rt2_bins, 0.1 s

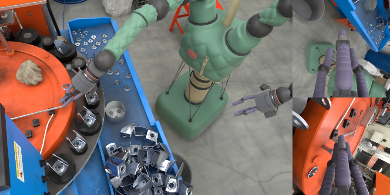R 943 -149 1005, 81 -15 -56, 54 56 63, 10. L 443 371 1011, 43 -50 -75, 56 -50 66, 42. Camera 1125 430 1940, -40 -33 -85, -71 70 6

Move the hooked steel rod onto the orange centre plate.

0 128 128 128 128 128 128 255 128 128 128 128 128 128 151
